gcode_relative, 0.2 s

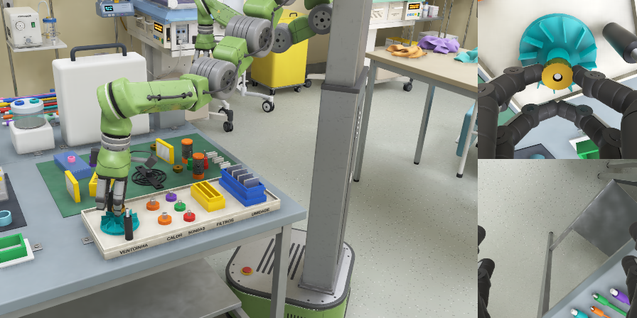R 443 -193 117, 0 0 -100, 1 100 0, 126, tips 18 -74 147, 18 74 147, -18 74 147, -18 -74 147. L 284 755 67, 13 6 -99, -39 92 0, 19, tips 18 17 146, 18 -18 146, -18 -5 141, -18 5 141. Base. Camera -283 1585 650, 28 -86 -43, -95 -32 3

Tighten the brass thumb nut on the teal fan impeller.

T2 G91 G1 X0.8 Y-6.3 Z0.0 A0.0 B0.0 C-24.8 S4.4
T2 M100 (thumb) -0.6 1.2 0.1
T2 M100 (index) 0.0 -1.9 2.0
T2 M100 (middle) 0.0 -1.1 0.1
T2 M100 (ring) 0.0 1.1 0.3
